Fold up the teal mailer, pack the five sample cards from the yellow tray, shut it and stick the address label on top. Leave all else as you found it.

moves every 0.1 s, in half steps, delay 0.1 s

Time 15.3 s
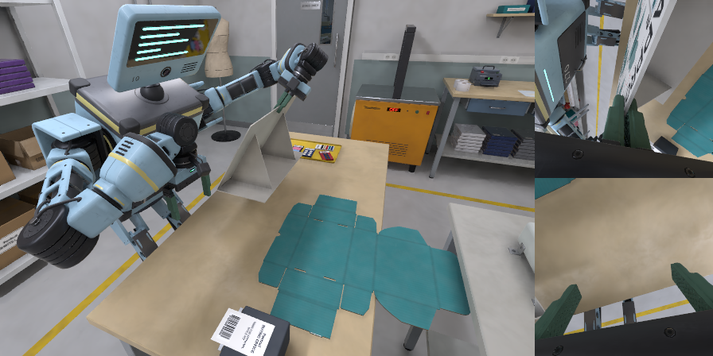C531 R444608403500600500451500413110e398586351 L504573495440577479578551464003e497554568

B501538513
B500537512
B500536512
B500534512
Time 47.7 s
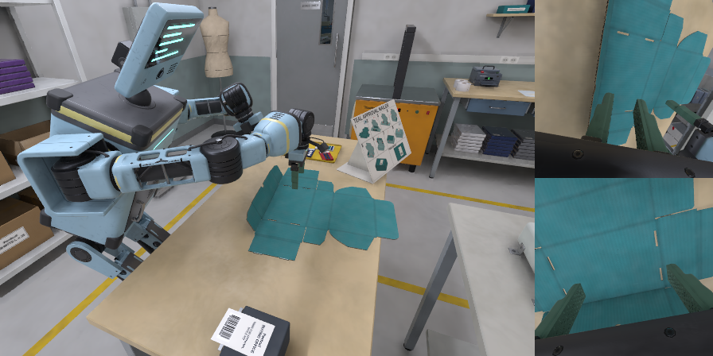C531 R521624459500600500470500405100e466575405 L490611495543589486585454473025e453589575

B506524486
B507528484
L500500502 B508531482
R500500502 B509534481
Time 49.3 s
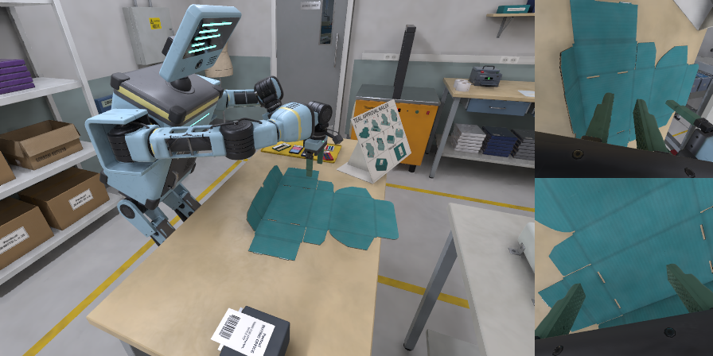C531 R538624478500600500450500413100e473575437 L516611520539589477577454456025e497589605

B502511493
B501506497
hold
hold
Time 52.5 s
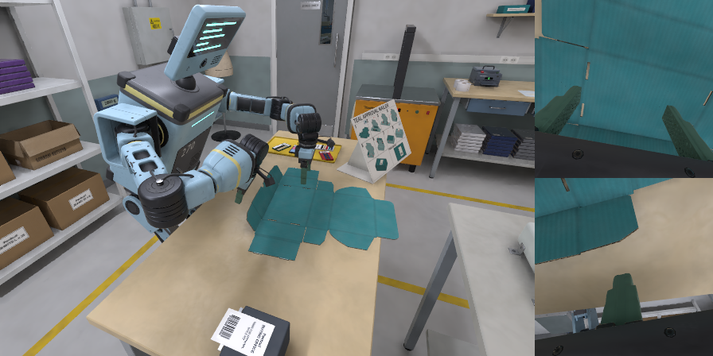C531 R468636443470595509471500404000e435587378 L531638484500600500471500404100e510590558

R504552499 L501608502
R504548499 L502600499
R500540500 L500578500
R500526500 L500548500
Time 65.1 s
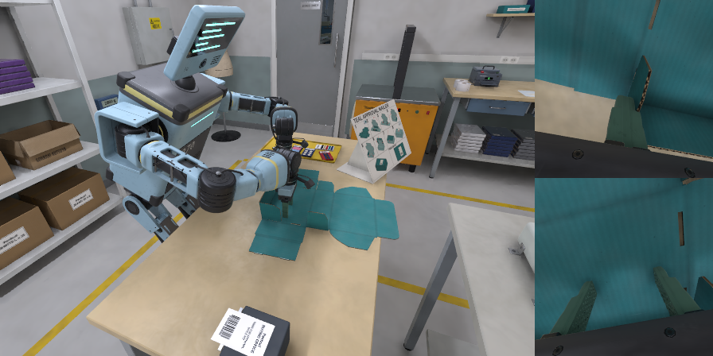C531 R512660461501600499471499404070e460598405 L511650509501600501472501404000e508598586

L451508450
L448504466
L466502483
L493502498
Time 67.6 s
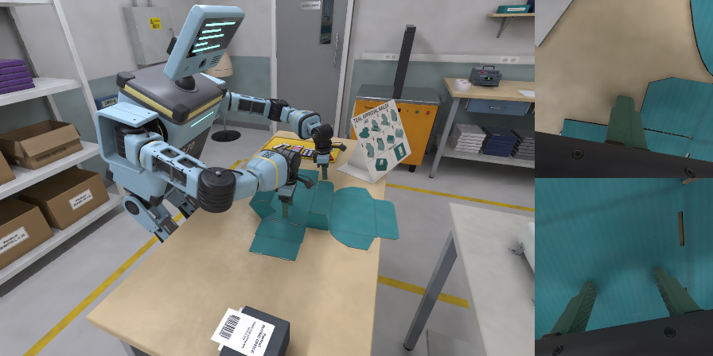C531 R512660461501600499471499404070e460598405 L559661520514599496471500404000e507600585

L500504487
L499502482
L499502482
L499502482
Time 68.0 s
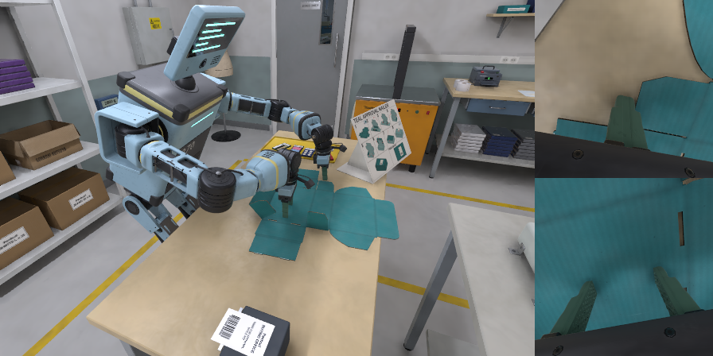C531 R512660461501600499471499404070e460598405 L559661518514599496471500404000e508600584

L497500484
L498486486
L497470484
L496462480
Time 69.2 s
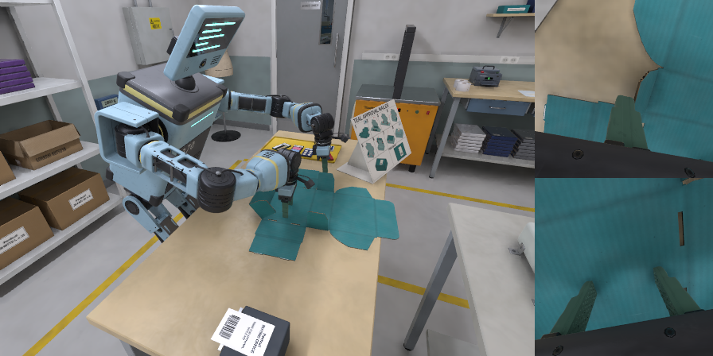C531 R512660461501600499471499404070e460598405 L555645507514599497471501404000e510593577

L484498442494500487500
L484510440
L484522442
L488534447500500500500
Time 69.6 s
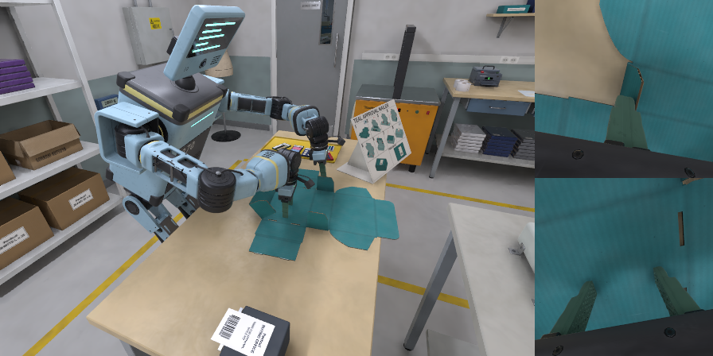C531 R512660461501600499471499404070e460598405 L552646495520598494471500404000e510593570

L490544453
L491552463
L493554471
L499536484
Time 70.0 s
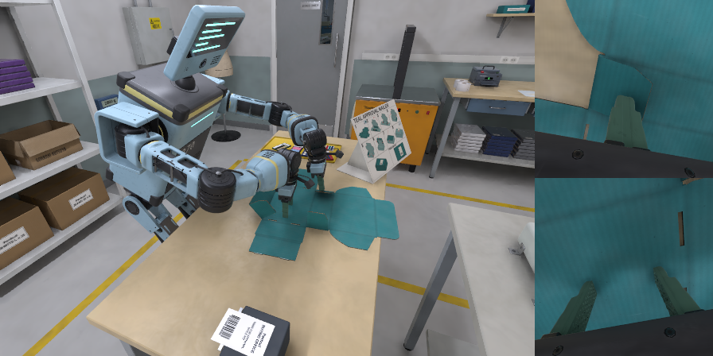C531 R512660461501600499471499404070e460598405 L549655485520598494471500404000e509597561

L503508495
L506464506499500498500
L512432511499500496500
L536428508497500490500
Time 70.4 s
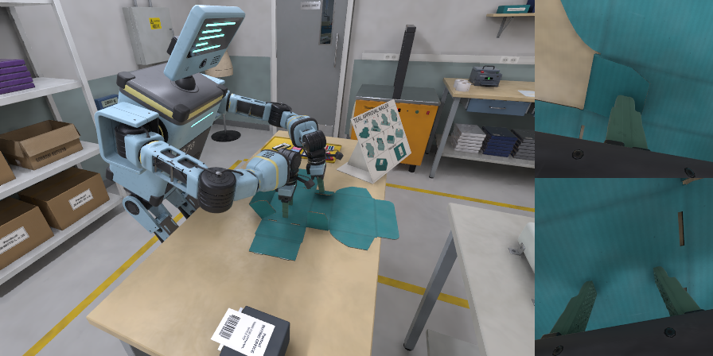C531 R512660461501600499471499404070e460598405 L549652485521598494471500404000e509598560

L561444507497500489500
L580466509496500487500
L584492516496500487500
L563532527497500490500
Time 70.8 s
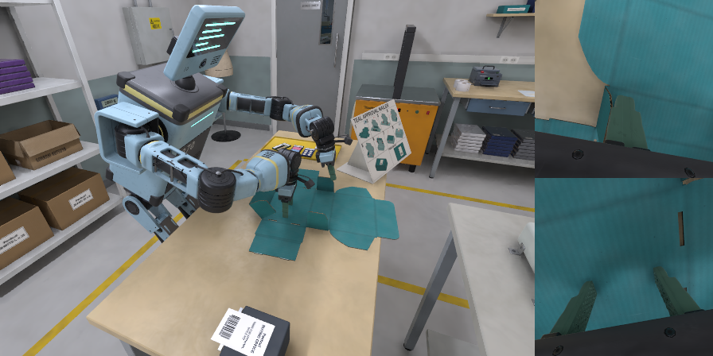C531 R512660461501600499471499404070e460598405 L562641487530595491471500404000e510591560

L535558533
L516548524
hold
hold
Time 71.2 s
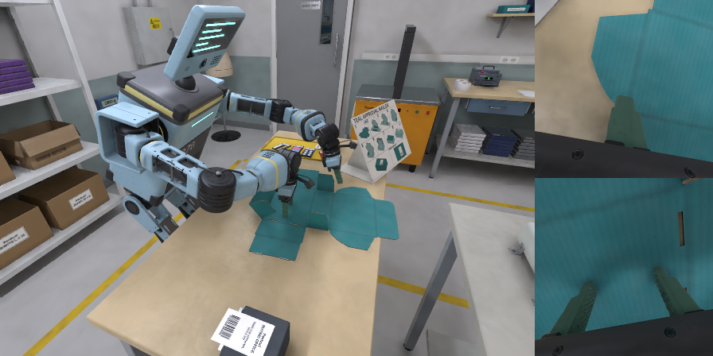C531 R512660461500600499471499404070e460598405 L569650493532594490471500404000e510594563

hold
hold
hold
L502504499
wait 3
L485504507500498500500
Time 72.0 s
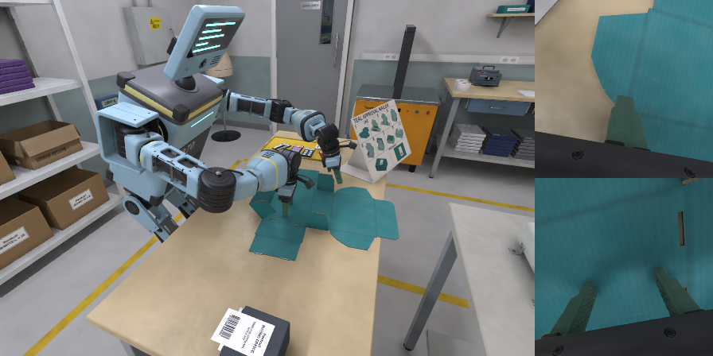C531 R512660461501600499471499404070e460598405 L569650493533594490471500404000e510595563

L470502511
L466490512
L467480510
L463480509502502506500
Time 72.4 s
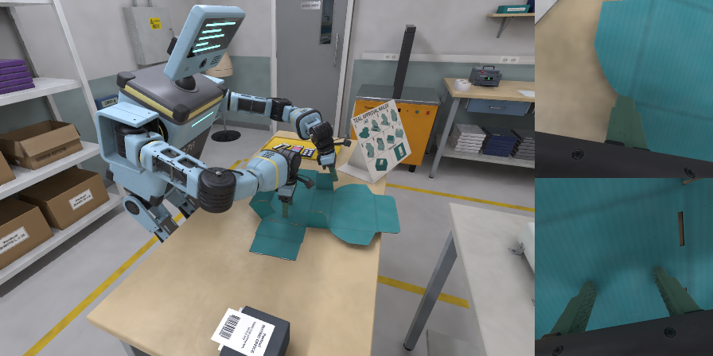C531 R512660461500600499472500404070e460598405 L563647495534594490472500404000e510594568

R499526498 L459484510502502508500
L455488511502500508500
L453490510502500508500
L453498512503500510500
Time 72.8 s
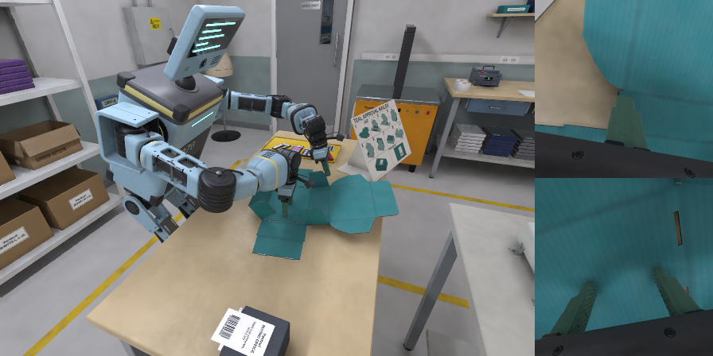C531 R512660461500600499472499404070e460598405 L556642497532594491472500404000e510592574

L450512513503500511500
L448518514503500511500
L446528514503500511500
L448542516505500511500
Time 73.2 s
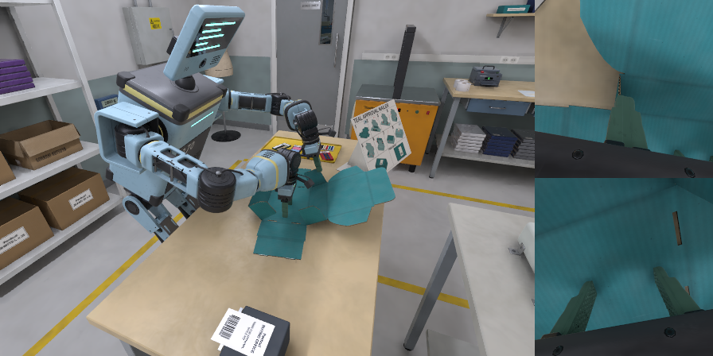C531 R512660461500600499472499404070e460598405 L547639499530595491472499404000e510591578

L455552516505500511500
L470554511
hold
L494552502
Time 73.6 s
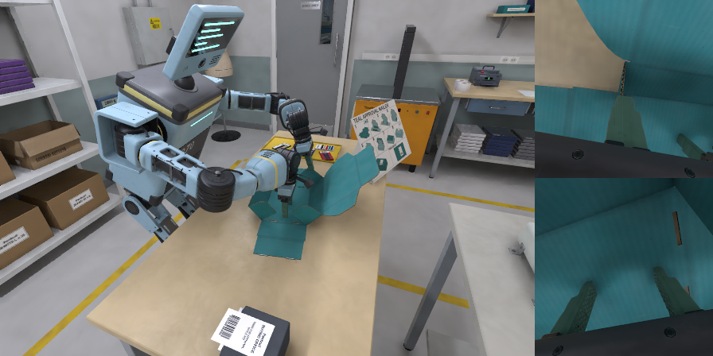C531 R512660461501600499472499404070e460598405 L540639501529595491473500404000e510591582

hold
R501518498502500501500
R498476499502494501500 L499552502
R494430500500488500491
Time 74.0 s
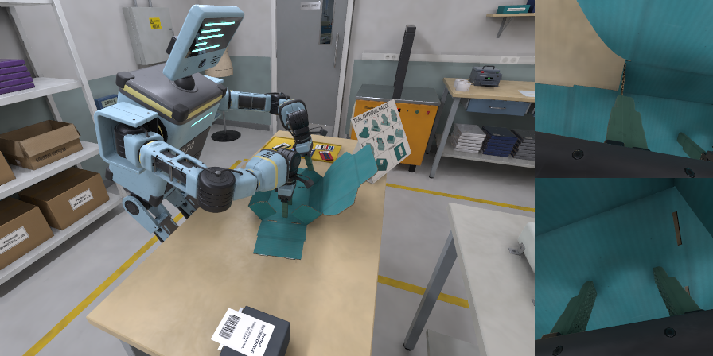C531 R512660461500600499473499404070e460598405 L539639501528596492473500404000e510591582

R489394499500488492500 L499554502
R477394494497490484487
R462416472496494472500 L498556501
R449444449493498464500
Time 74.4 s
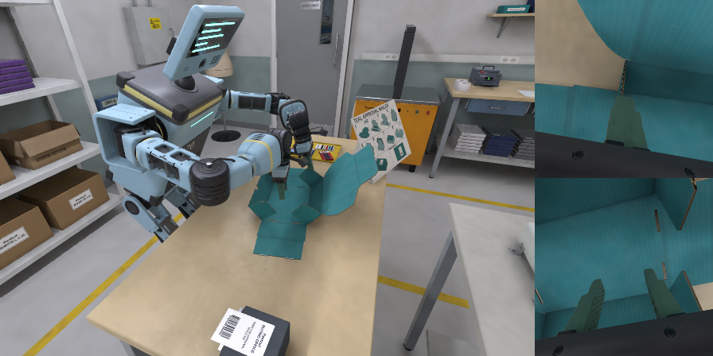C531 R507638460510599498481500402049e458589400 L539639501528596492473500404000e510591582

R447484430493500462500 L498558501
R455524428493500464497
R479568452495500470500 L499560502
R504594480496500474500
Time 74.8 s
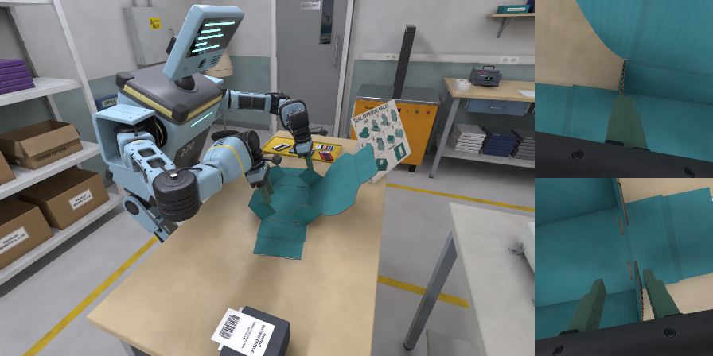C531 R496637446537592493481500402046e442587383 L539639501528596492473500404000e510591581

R515594495497500482500 L499560504
R520574498499500490494
R534544494
R543522491500500500495e514498510
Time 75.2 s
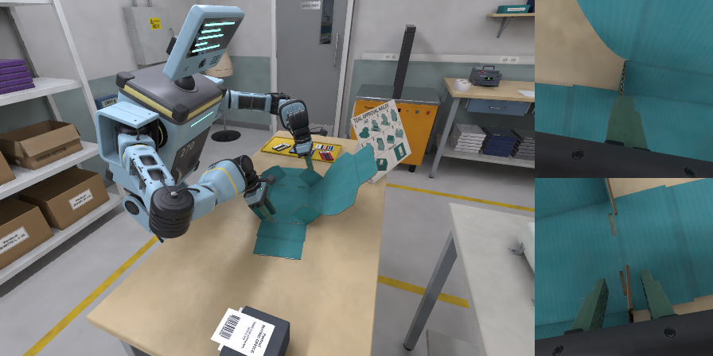C531 R498655445548587491481500402040e437598381 L539639501528596492473500404000e510591581

R548512492
R548516492501500502497
R548520492 L499560502
R543522491500500500484
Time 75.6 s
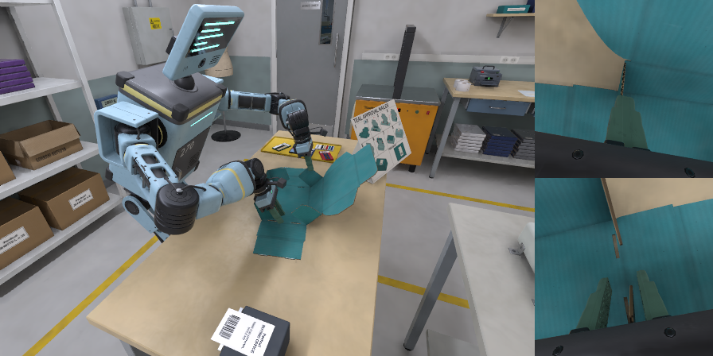C531 R507656443548587491481500402032e440597383 L539639501528596492473500404000e510591581

R529518493
hold
hold
R504508499500500500484
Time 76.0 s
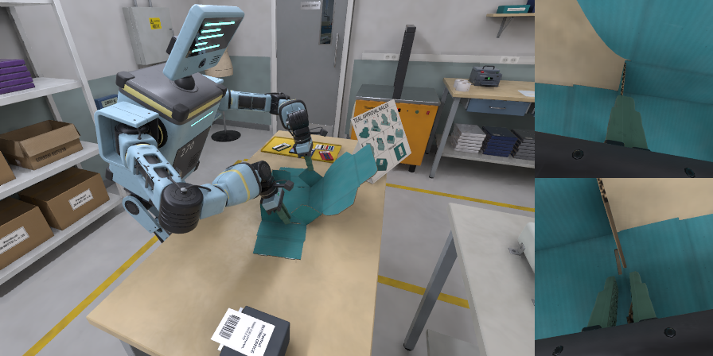C531 R512657442547588491481500402016e442598385 L539639501528596492473500404000e510591581

hold
hold
hold
hold
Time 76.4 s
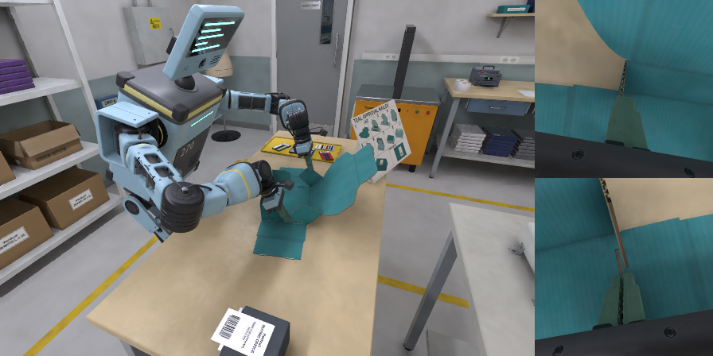C531 R512657443547588490481499402002e442597385 L539639501528596492473500404000e510591582

hold
L498538499
L493518504
L474508544504494513500
R501506498501500496500 L454500589504486520500
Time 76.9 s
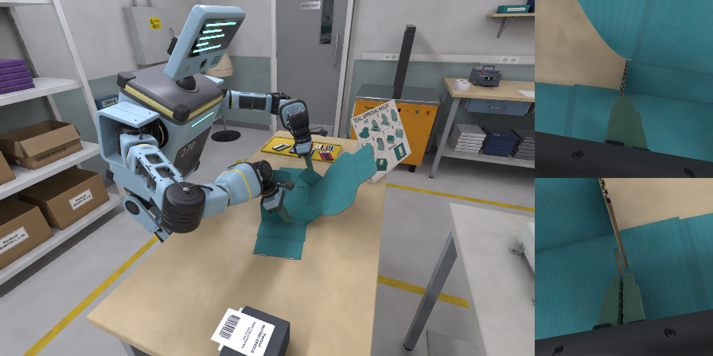C531 R512658442546588491481499402002e442597385 L538639503526596493473500404000e510591582

L458504615504488520500
L473514623504492520500
L486526626506496519500
L492530626505498517500
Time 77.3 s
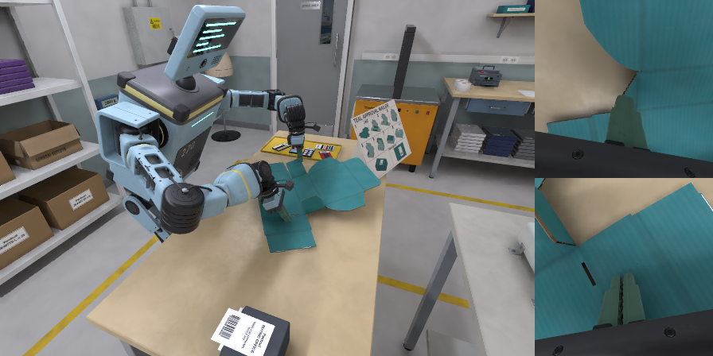C531 R512657443547588491481501402002e442598385 L531641527512599497481499402000e505591600

L493534621505500515500
L495532612505500515500
L496520570
L499508525501500504500
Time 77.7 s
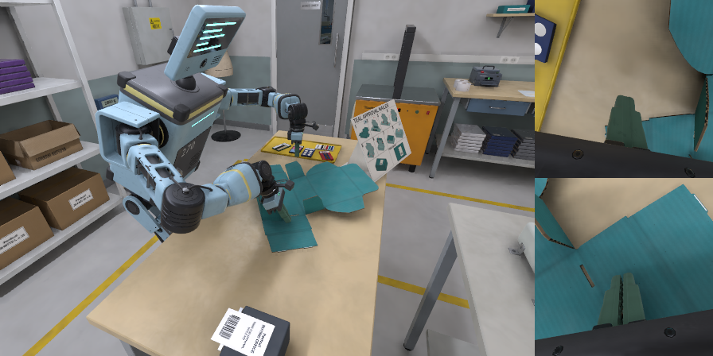C531 R512657442547588491481500402002e442598385 L529647552501600500482500402000e494592619

hold
hold
hold
hold
L499500498
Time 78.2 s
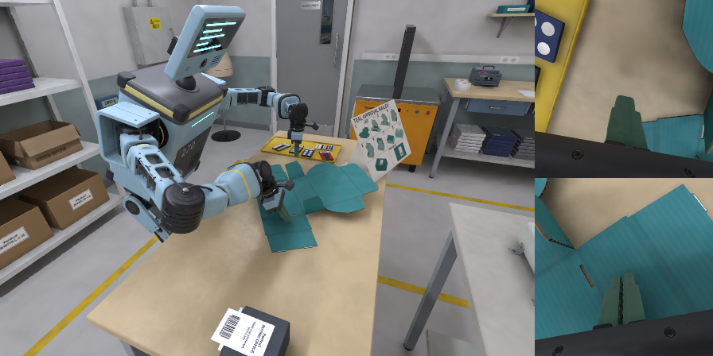C531 R512657442547588491481500402002e442598385 L529647553500600500482500402000e492591621

L498500499
hold
hold
hold
R499510498506498498500 L464520511500490500500e483496520
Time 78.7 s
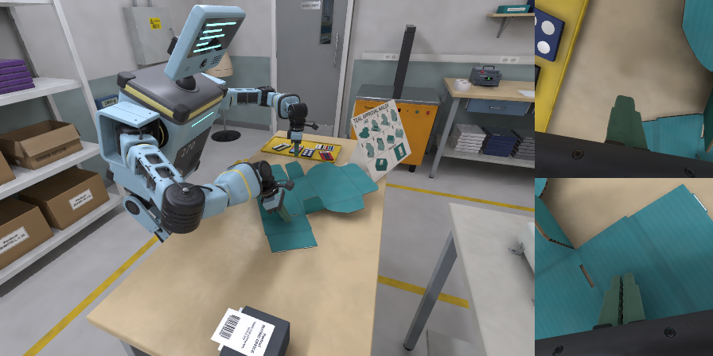C531 R512657442547588491481500402002e442598385 L529647553500600500482500402000e492591621

R499510498510498499500 L425538523500480500500
R499510496513500500500 L410544527500474500500
R499510496513500500500 L410542527501474502500
R499512498513500500500 L410542527501476502500
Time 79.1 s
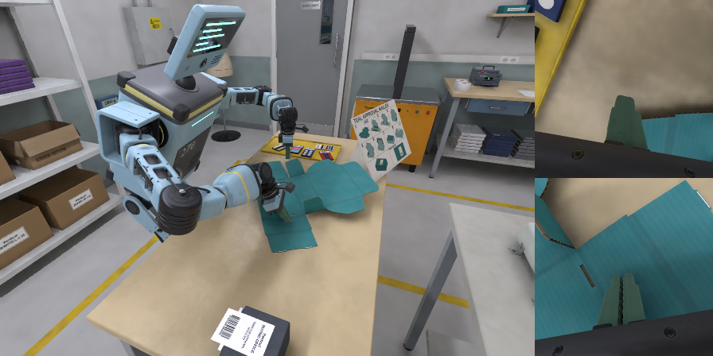C531 R512658442547588496481506402002e440598384 L516653557501600500494500400000e486592628

R499510498512498498500 L417540523498476501500
R501508498508498498500 L449526505
R501508498 L485508486501496502500
L503502476
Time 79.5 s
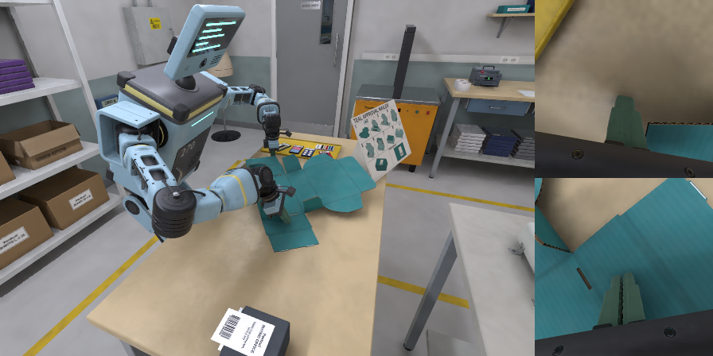C531 R512658442546589503481514403002e437598382 L500661562501600500510499400000e478593635

L505500475
R499506502497502497500 L502500479
R499504504491504497500 L501500483
R500504506489504497500 L502500485
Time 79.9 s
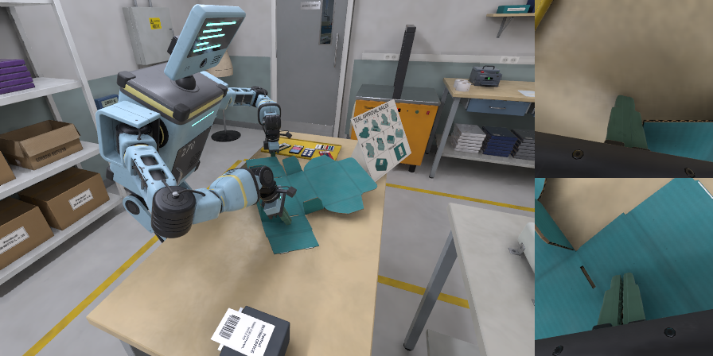C531 R512658441546589502482512402002e437598382 L500661558500600500510500401000e481594632

R500504506489502497500 L504498484
R500504506491502497500 L503496482
R499502504493504496500 L502494480
R499502504494504495500 L502496485
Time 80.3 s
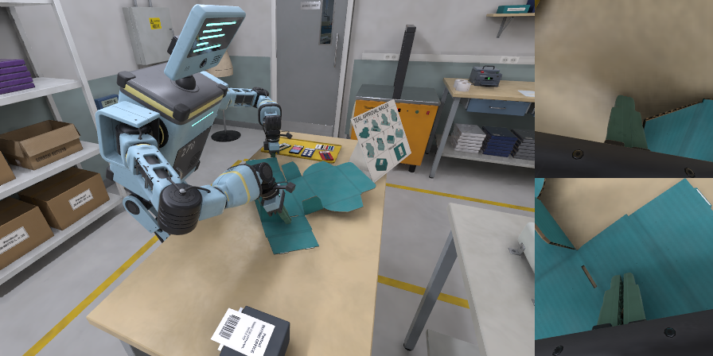C531 R512658442546588494483502402002e441597384 L500661555500600500510500401000e483595630

hold
hold
hold
R501504504 L504494480
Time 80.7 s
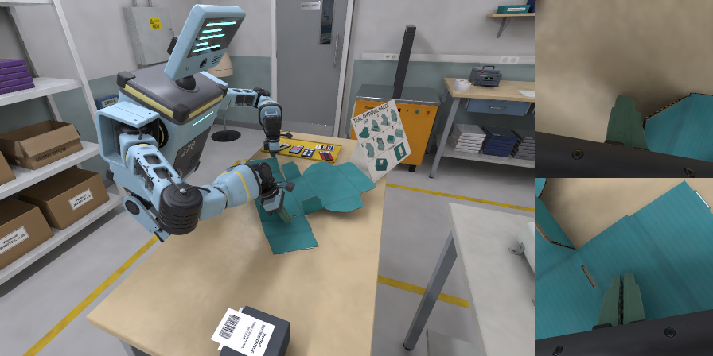C531 R512658442547588493483501401002e441597384 L501660554500600500510500401000e484596629

L507490460e532504467
L506492450500500500500
L506498452
L507502454
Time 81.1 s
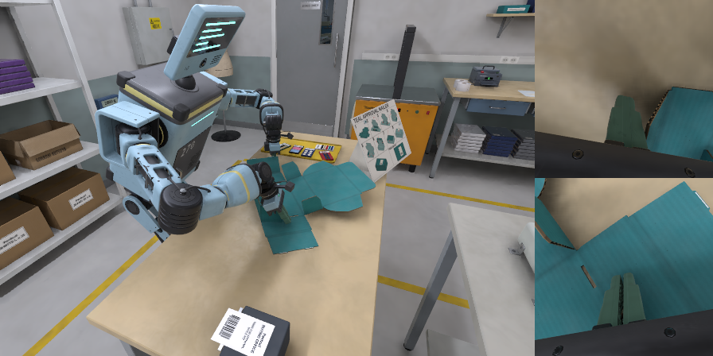C531 R512658442547588493483501402002e441597384 L501658547500600500510500401000e489596624

L506504456
L503496470
L502482487
L501470491
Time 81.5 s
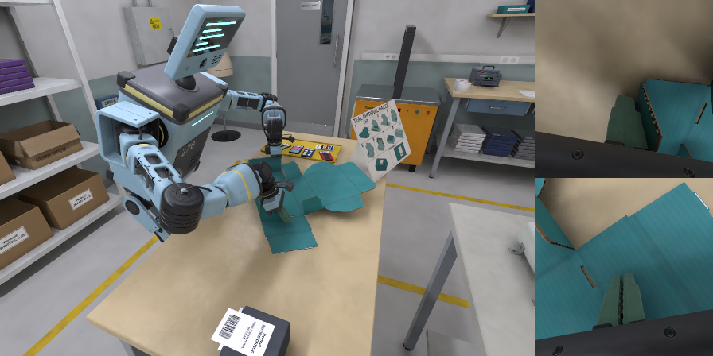C531 R512658442547588492482500402002e441597385 L502658539500600500510500401000e494599616

L503462489500502500510
L501456483500502500508
L501454477500500500521
L503456476
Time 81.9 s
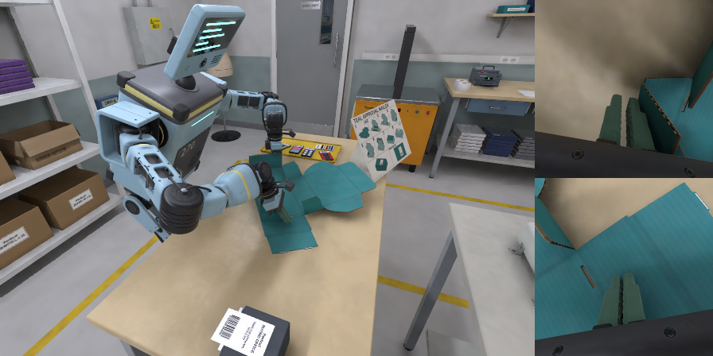C531 R512658442547588492482500402002e441597385 L502651537500600500510500400006e496597614

L504462478500500500540
L503470476500502500527
L502480472498502501532
L501486470494502500500
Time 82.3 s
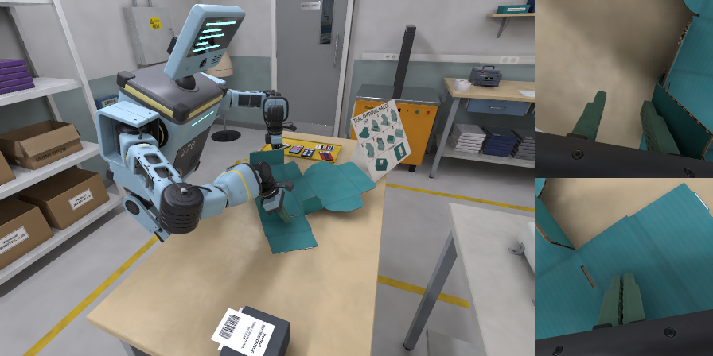C531 R512658442547588492482500402002e441597385 L503642532500600500510500401048e500594609

L501494470487500500508
L504502465474500497500e492504515
L505508461463500497500
L504510457461502497500
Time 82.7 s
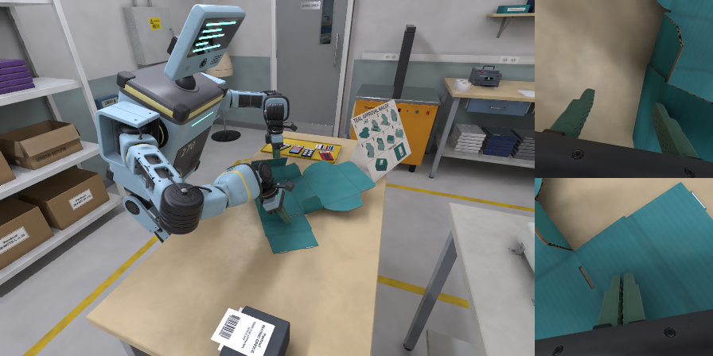C531 R512658442547588492482500402002e441597385 L504641525501600490510490401069e500594608

L503510455468502497500
L503510455480500498500
L504510457
L507514460511500497500
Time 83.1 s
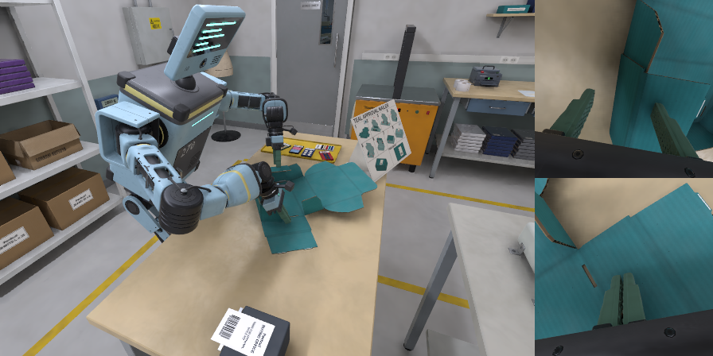C531 R512658442547588492482500402002e441598385 L505642517503595468510468406070e498598611

L508518466525498492496
L511524480534496481500
L511532497539494471500
L514534510535496464500
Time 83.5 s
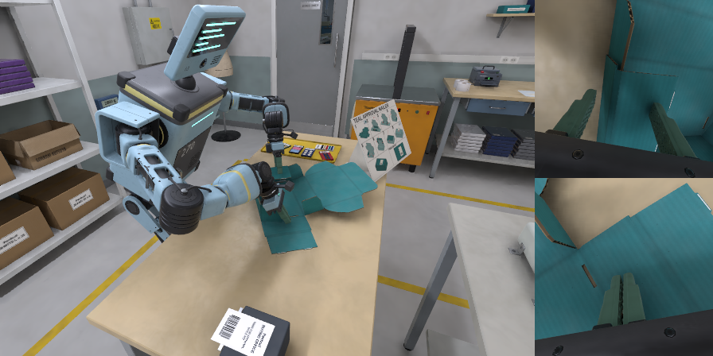C531 R512658442547588492482500402002e441598385 L506645510511598482510481402066e504599597

L516534518530496462495
L515536529520496463500
L510536533510498465477
L506534527506500477500
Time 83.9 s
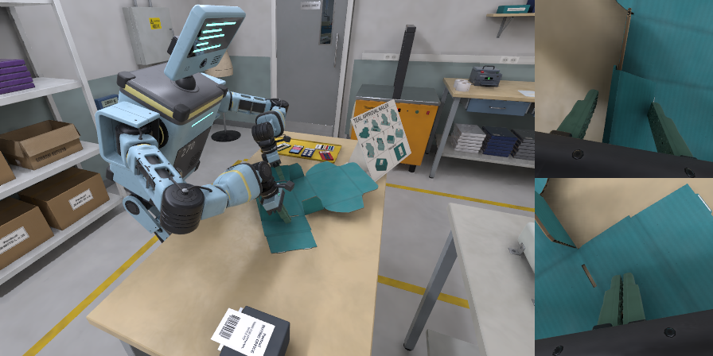C531 R512658442547588491481500402002e442598385 L509652513538593503510499400061e507600587

L505540524506498494469
L505538522
L507532517507498504490
L506530513507500504490
